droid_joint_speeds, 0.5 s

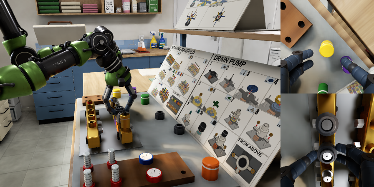R joints -29 6 102 -16 -72 -156, 509 -14 92, -1 -1 -100, -100 -8 1, 34, tips 0 -28 145, 12 24 146, -12 24 146. L joints 12 8 101 -18 -74 -153, 553 358 108, 0 0 -100, 76 65 0, 54, tips 0 36 145, 12 -35 146, -12 -35 146. Torso joints 736. Base. Camera 404 -755 377, 23 93 -30, 97 -25 -2

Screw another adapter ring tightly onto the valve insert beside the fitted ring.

[-0.17, 0.16, -0.20, -0.80, -0.57, 1.40, 0.89, 0.000, 0.035, -0.010, 0.000, -0.026, -0.008, 0.000, -0.024, -0.008, 0.00, 0.00, 0.00, 0.00, 0.00, 0.00, 0.57, 0.000, 0.000, 0.000, 0.000, 0.000, 0.000, 0.000, 0.000, 0.000, 0.000, 0.000, 0.000, 0.000]
